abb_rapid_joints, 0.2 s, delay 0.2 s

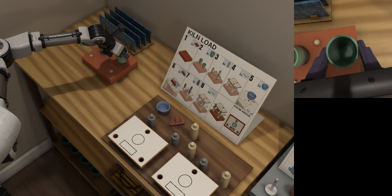R joints -44 99 96 90 -78 -56 141, 919 -40 112, 54 -13 -83, -23 -97 0, 52. Torso joints 619. Base. Camera -38 -662 1154, 57 30 -77, 45 -89 -1
MoveAbsJ [-43.6,98.7,96.0,90.0,-78.2,-56.4,140.9], vmax, fine, tool0;
g_MoveTo 52.4;
Set_torso [619.0];
Set_base [0.0,0.0,0.0];

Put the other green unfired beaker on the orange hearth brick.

MoveAbsJ [-44.0,98.3,96.0,89.2,-78.3,-56.1,142.1], vmax, fine, tool0;
g_MoveTo 49.7;
Set_base [-0.1,-0.1,0.0];
